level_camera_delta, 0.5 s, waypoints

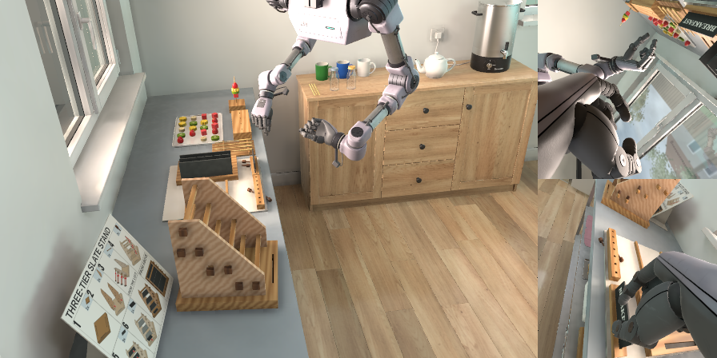R -63 924 2021, 2 100 -3, -37 -2 -93, 11, tips 15 29 124, 22 65 126, 5 44 75, -11 40 66, -27 38 60. L 69 813 1764, -95 -30 -7, 8 -2 -100, 11, tips 15 -28 108, 22 -65 110, 5 -43 74, -11 -40 66, -27 -38 59. Base. Camera 1083, -3 50 87, 100 6 0

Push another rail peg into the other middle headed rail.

R501500500500500500501t500500500i500500500m500500500r500500500l500500500 L501500499500500499500t500500501i500500500m500500500r500500500l500500499 B464454402
